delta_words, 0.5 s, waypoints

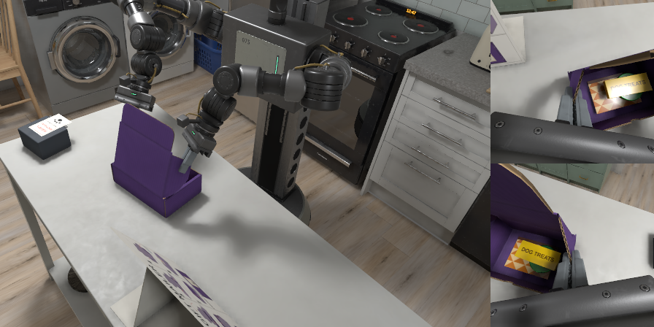R -311 755 1022, -25 75 -61, -97 -14 22, 2. L -116 754 853, -45 83 -34, -43 14 89, 2. Camera 918, 5 65 76, 100 -8 0

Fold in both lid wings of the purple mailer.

R right 20 down 5 near 5 tipnear 6 cw 21 tipright 4 close 1 L left 6 down 6 away 16 tipaway 3 ccw 21 tipleft 7 close 2
